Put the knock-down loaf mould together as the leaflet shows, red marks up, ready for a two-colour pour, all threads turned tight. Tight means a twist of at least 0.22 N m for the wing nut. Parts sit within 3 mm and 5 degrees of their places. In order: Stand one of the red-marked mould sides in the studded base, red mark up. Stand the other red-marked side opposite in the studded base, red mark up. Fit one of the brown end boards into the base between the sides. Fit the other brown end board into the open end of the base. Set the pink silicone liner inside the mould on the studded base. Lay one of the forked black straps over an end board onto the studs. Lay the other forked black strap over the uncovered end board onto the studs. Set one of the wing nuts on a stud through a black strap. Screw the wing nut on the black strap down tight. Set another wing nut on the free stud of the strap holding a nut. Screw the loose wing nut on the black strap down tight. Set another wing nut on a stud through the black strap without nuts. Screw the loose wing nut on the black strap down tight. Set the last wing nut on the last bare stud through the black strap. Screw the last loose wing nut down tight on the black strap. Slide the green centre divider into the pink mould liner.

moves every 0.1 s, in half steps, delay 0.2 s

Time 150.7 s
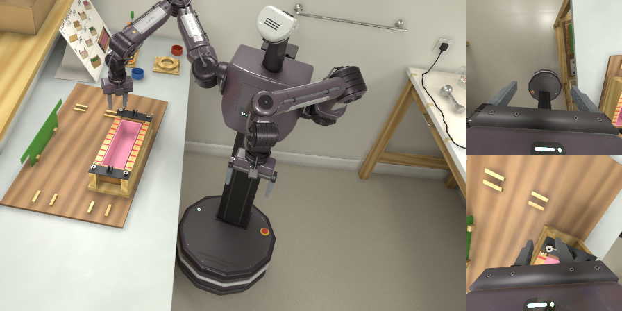C544 R433787597500600500592500538045e481691648 L551740466500600500404500528110e613668513

R481498462
R471498480
R466498502
R469498525
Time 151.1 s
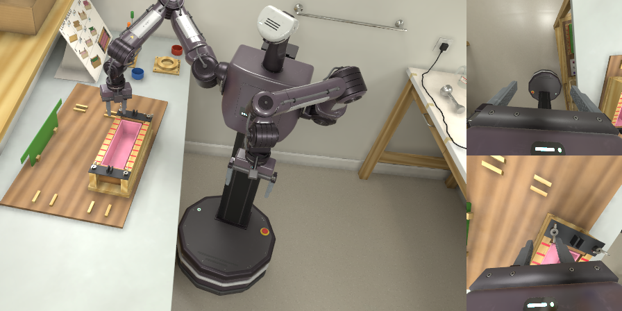C544 R432788587501600501592499538046e473693643 L551740466500600500404500528110e613668513

R482498543
R495498553
R508498551
R523498542
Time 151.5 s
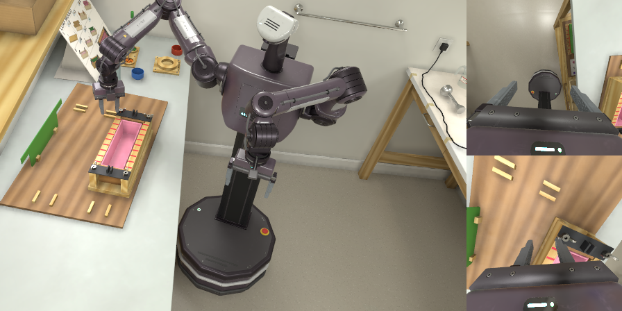C544 R426788590501600500592499539045e473692643 L551740465500600500404500528110e613668513

R534498522
R539498500
R533498476
R526500460e480514496
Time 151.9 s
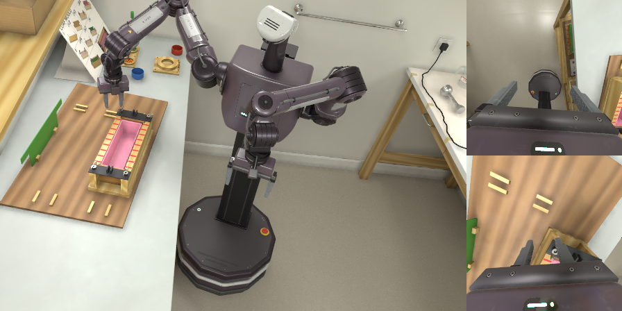C544 R430788599500600500592500538045e480690647 L551740466500600500404500528110e613668513

R511500451
R495498450
R479498463
R470498483
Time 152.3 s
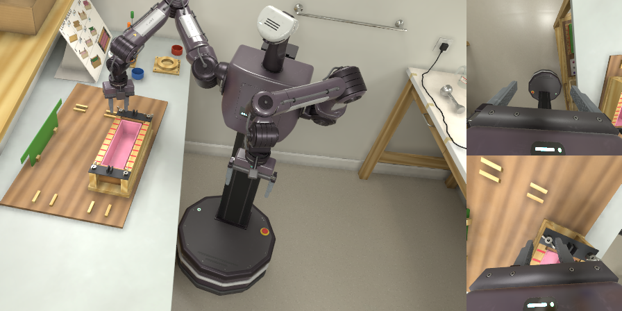C544 R434788591500600500592500539045e478692646 L551740466500600500404500528110e613668513

R468498506
R470498526
R482500543
R495498553
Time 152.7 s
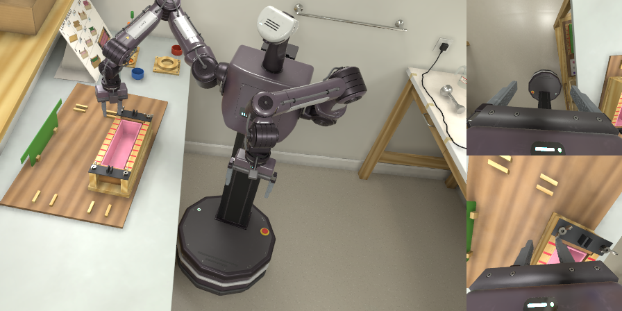C544 R428788586501600500592499539045e472693642 L551740465500600500404500528110e613668513

R500490544
R499476518
R518476501
R549488496
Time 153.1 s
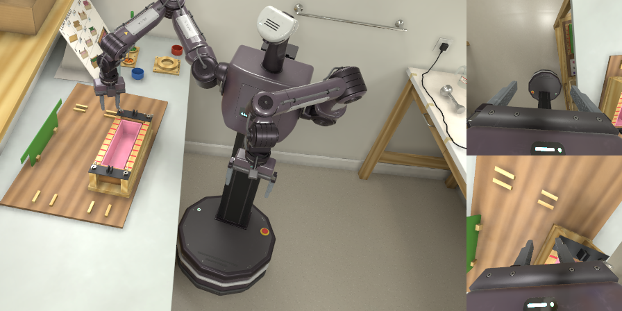C544 R426787595501600500592500538045e476691644 L551740466500600500404500528110e613668513

R557506496
R548524498e508520518
R529530502e496526515
R510522502e491516504
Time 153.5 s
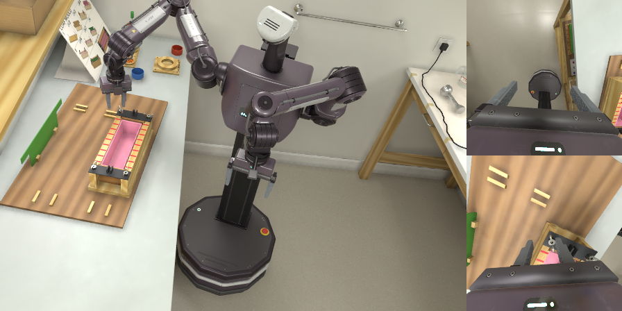C544 R433785595500600500592500538045e481690647 L551740466500600500404500528110e613668513

R501510502
R503502501
hold
hold
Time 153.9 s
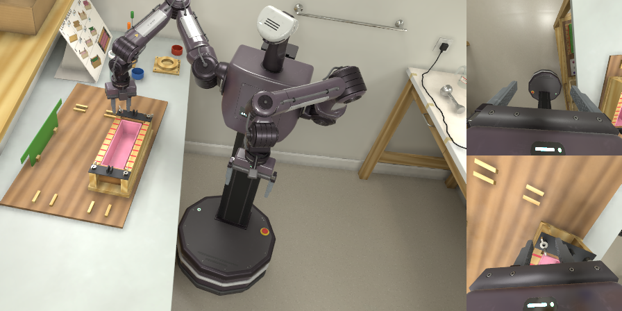C544 R436790595500600500592500539045e480694649 L551740466500600500404500528110e613668513

R503498501500500500460
R501498502500500500460
R501498502500500500460
hold
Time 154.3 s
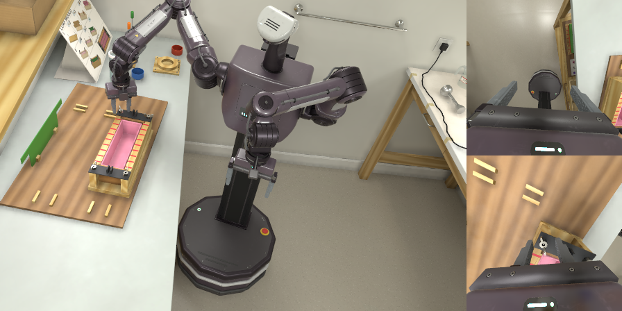C544 R437790595500600500592500539045e480694649 L551740466500600500404500528110e613668513

R503498501500500500460
hold
hold
hold
